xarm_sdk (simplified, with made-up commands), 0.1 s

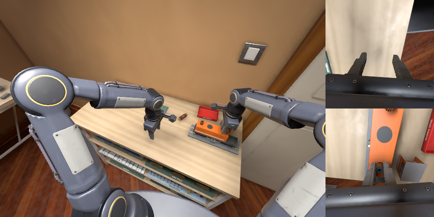R 516 -187 112, 0 0 -100, 100 4 0, 16. L 410 152 116, 0 0 -100, -98 19 0, 57. Base. Camera 51 20 683, 67 17 -72, 25 -97 0
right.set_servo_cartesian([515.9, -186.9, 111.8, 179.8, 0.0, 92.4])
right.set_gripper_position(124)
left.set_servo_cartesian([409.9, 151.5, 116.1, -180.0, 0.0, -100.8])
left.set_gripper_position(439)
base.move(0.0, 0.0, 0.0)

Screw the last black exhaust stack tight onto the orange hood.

right.set_servo_cartesian([515.9, -187.1, 112.3, 179.7, 0.0, 92.2])
right.set_gripper_position(240)
left.set_servo_cartesian([409.9, 151.2, 116.3, -180.0, 0.0, -100.8])
